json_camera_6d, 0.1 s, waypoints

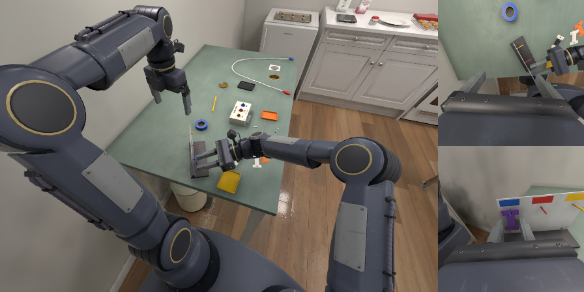R -69 60 659, -94 30 13, -15 -77 63, 36. L -150 -132 578, 0 63 77, 88 37 -30, 110. Camera 620, 0 -63 -78
{"right": {"position": [-0.069, 0.060, 0.659], "rotation": [-0.290, -0.571, -0.768, -0.152, -0.765, 0.626], "gripper": 0.036}, "left": {"position": [-0.150, -0.132, 0.578], "rotation": [0.480, -0.680, 0.555, 0.877, 0.372, -0.304], "gripper": 0.110}}

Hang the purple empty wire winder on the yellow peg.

{"right": {"position": [-0.074, 0.060, 0.659], "rotation": [-0.288, -0.571, -0.769, -0.143, -0.768, 0.624], "gripper": 0.027}, "left": {"position": [-0.150, -0.132, 0.578], "rotation": [0.480, -0.680, 0.554, 0.877, 0.372, -0.303], "gripper": 0.110}}
